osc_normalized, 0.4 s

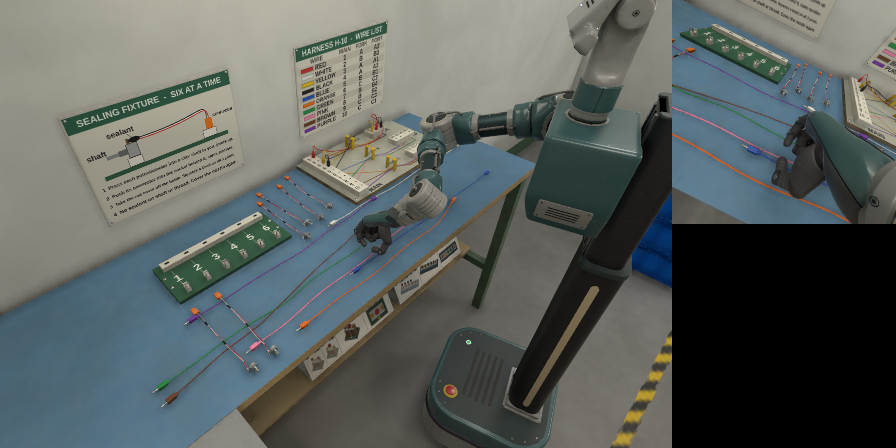R 425 193 846, 7 28 -96, 97 -26 -1, 8, tips 18 30 106, 18 64 108, 7 44 75, -10 40 66, -21 39 60. Base. Camera 110 918 1608, 38 -66 -65, -87 -49 -1

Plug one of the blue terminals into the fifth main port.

[0.020, 0.151, -0.069, -0.017, 0.007, 0.000, 0.82, 0.000, 0.000, 0.000, 0.000, 0.000, 0.000, 0.000, 0.000, 0.000, 0.000, 0.000, 0.000, 0.000, 0.000, 0.000, 0.000, 0.000, 0.000]
